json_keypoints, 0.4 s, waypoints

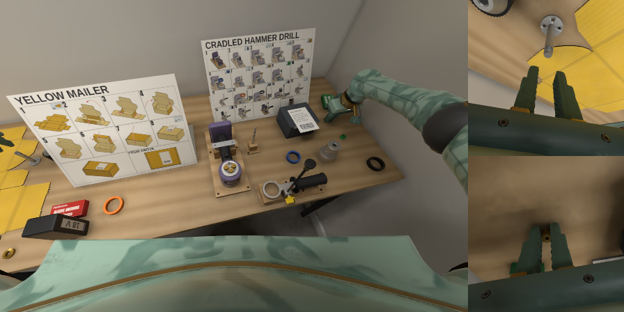R 616 -412 15, 22 4 -98, -22 98 -1, 12. L 430 741 104, 32 28 -91, -67 74 -1, 20. Base. Camera 115 -1 556, 51 -1 -86, -1 -100 0
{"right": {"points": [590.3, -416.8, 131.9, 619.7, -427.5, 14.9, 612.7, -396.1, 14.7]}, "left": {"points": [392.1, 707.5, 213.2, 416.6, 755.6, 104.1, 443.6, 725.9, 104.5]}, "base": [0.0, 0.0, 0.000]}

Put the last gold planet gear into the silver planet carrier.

{"right": {"points": [590.0, -416.1, 158.1, 617.8, -419.1, 41.0, 612.1, -399.8, 40.9]}, "left": {"points": [392.1, 707.6, 213.0, 416.6, 755.6, 104.0, 443.6, 725.9, 104.4]}, "base": [0.1, -0.1, 0.000]}
